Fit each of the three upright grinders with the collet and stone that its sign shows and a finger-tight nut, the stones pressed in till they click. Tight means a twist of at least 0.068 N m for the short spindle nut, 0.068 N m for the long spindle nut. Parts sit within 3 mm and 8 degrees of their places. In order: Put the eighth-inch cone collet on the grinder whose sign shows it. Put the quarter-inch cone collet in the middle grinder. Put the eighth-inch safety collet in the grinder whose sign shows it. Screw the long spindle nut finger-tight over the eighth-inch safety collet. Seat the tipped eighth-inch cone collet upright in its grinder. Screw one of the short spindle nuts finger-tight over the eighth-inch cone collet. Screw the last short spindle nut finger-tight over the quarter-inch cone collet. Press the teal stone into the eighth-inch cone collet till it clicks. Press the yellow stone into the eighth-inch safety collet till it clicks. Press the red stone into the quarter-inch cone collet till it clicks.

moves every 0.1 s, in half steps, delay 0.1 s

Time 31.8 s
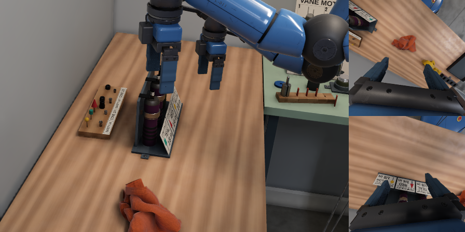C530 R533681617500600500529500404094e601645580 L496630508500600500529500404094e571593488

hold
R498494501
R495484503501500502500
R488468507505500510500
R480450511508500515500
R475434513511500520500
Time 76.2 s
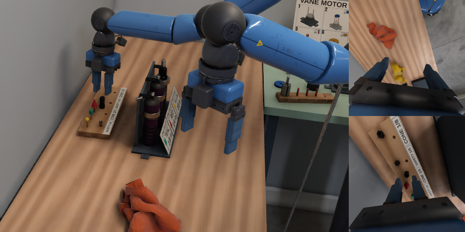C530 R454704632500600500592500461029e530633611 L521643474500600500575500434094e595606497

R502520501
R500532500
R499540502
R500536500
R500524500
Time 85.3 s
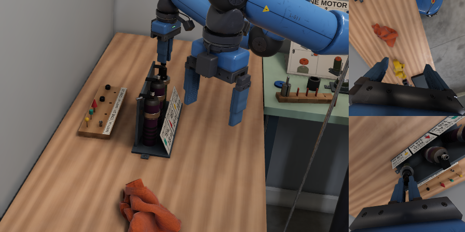C530 R500679643500600500430500428014e568641606 L521627474500600500575500434094e595591497

R499500502502610501500
R499500502500608500500
R499500502500608500500
R499500502502610501500
R499500502502610501500
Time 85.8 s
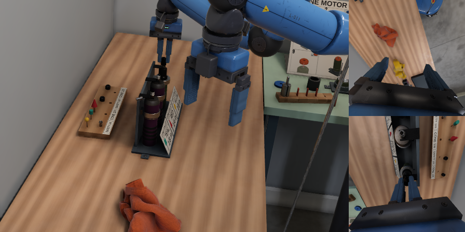C530 R500679643500600500403500524014e568641606 L521627474500600500575500434094e595591497

R501500502499610502500
R501500502499608502500
R501500502502608501500
R501498502502610499500
R501498502500610500500
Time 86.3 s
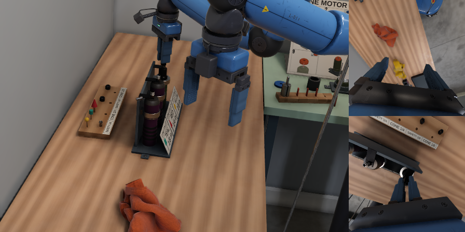C530 R500679643500600500473500596014e568641606 L521627474500600500575500434094e595591497

R501498502500604500510
R501498502500576500509
R502498501500538500500
R502498501500476500500
R500500500500422500500
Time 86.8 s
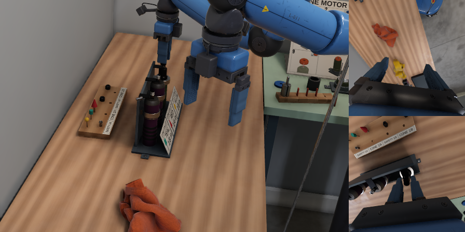C530 R500679644500600500519500598023e568641607 L521627474500600500575500434094e595591497

R500500500500398500500
R500500500500392500500
R500500500500390500500
R500500500500390500500
R500498500500392500500
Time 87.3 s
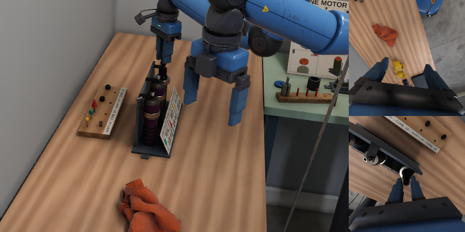C530 R500679644500600500426500567023e568641607 L521627474500600500575500434094e595591497

R502498501500392500500
R502500501500390500500
R500500500500390500500
R500500500500392500500
R500500500500392500500
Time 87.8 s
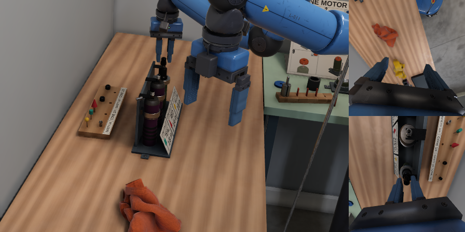C530 R500679644500600500405500470023e568641607 L521627474500600500575500434094e595591497

R500500500500390500500
R500498500500390500500
R502498501500392500500
R502500501500392500500
R501500498500390500500
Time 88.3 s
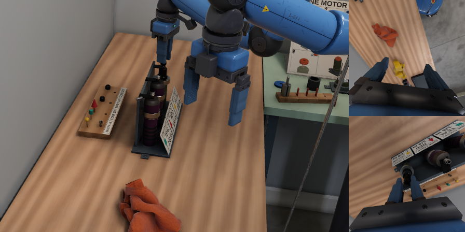C530 R500679644500600500478500403023e568641607 L521627474500600500575500434094e595591497

R501500498500390500500
R500500500500392500500
R500500500500392500500
R500498500500390500500
R502498501500390500500
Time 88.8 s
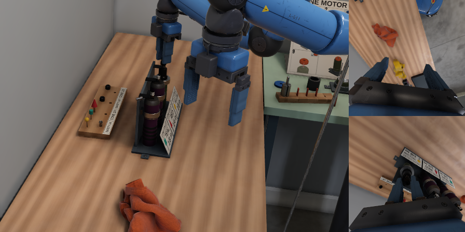C530 R500679643500600499573500432023e568641607 L521627474500600500575500434094e595591497

R502498501502392501500
R500500500502392501500
R500500500500390500500
R500500500500390500500
R500500500500390500500
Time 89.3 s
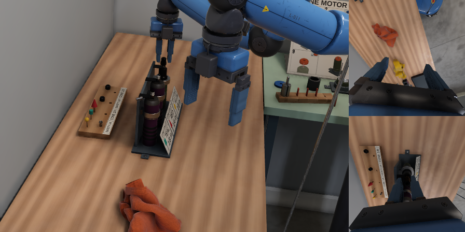C530 R500679643500600500596500529023e568641606 L521627474500600500575500434094e595591497

R500500500500396500486
R500498500500424500500
R502498501500456500500
R502500501500480500500
hold
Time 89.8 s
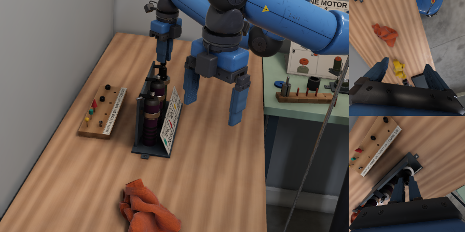C530 R500679643500600500562500579015e568641606 L521627474500600500575500434094e595591497

hold
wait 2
R502500501500544500500
R502500501500588500500
R500500500500604500500
R500500500500608500500
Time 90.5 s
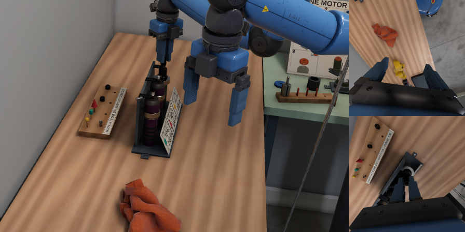C530 R500679643500600500589500546015e568641606 L521627474500600500575500434094e595591497

R500500500500608500500
R500500500500608500500
R500500500500610500500
R500500500500610500500
R500500500500610500500
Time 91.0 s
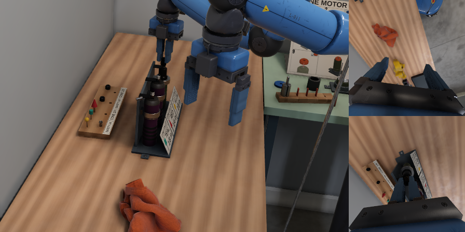C530 R500679643500600500584500446015e568641606 L521627474500600500575500434094e595591497

R500500500500608500500
R499500502500608500500
R499500502500610500500
R498500501502610501500
R498500501502610501500
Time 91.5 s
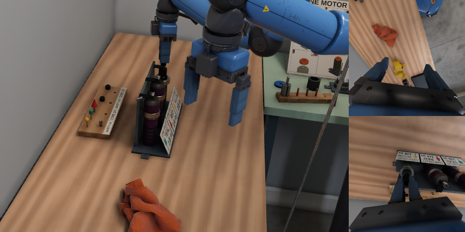C530 R500679643500600500496500400015e568641606 L521627474500600500575500434094e595591497

R498500501499610502500
R499500502499608502500
R499500502502608501500
R499500502502610501500
R499500502500610500500
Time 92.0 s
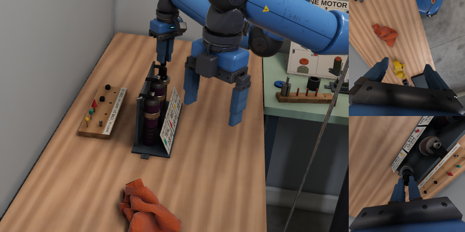C530 R500679643500600500412500453015e568641606 L521627474500600500575500434094e595591497

R499500502500610500500
R499500502500608500500
R499500502502608501500
R499500502502610501500
R501500502502610501500
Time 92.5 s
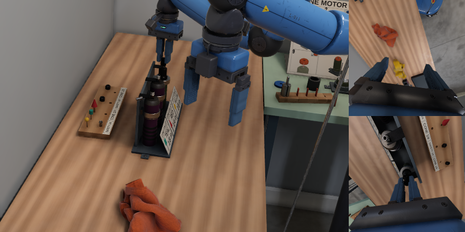C530 R500679643500600500415500553015e568641606 L521627474500600500575500434094e595591497

R501500502500610500500
R501500502500608500500
R501500502502608501500
R501500502502604501510
R501500502500576500508
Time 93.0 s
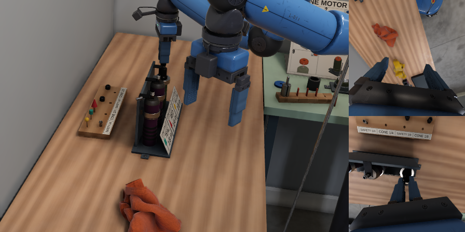C530 R500679643500600500503500600015e568641606 L521627474500600500575500434094e595591497

R502500501500538500500
R500500500500478500500
R500500500500422500500
R500500500500396500500
R500500500500392500500
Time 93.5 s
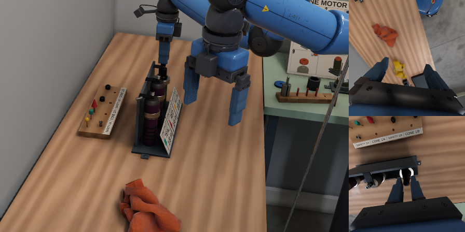C530 R500679644500600500490500599023e568641607 L521627474500600500575500434094e595591497

R500500500500392500500
R500498500500392500500
R502498501500390500500
R502500501500390500500
R500500500500392500500
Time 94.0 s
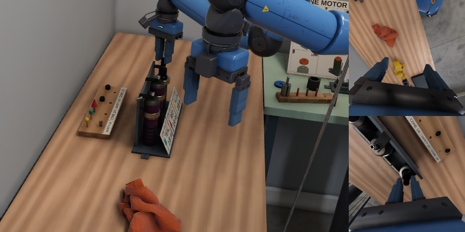C530 R500679644500600500409500541023e568641606 L521627474500600500575500434094e595591497

R501500498500392500500
R501500498500390500500
R500500500500390500500
R500498500500390500500
R502498501500390500500
